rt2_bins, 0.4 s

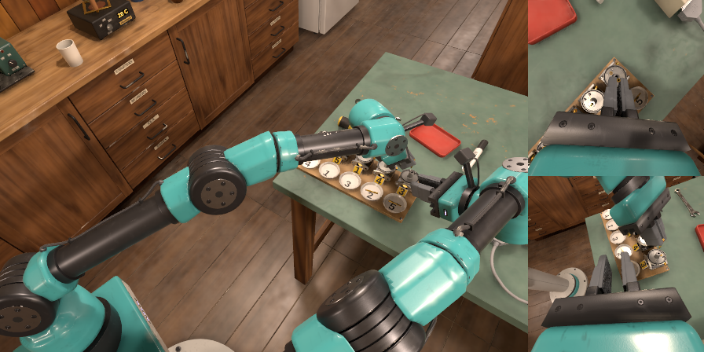R 807 -190 1025, 0 90 -43, 100 0 0, 18. L 893 -107 965, 43 -42 -80, -70 -72 0, 4. Camera 293 -331 1692, 33 50 -80, 75 -65 -9

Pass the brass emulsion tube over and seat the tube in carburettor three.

0 128 128 128 128 128 128 205 131 124 117 128 128 128 254
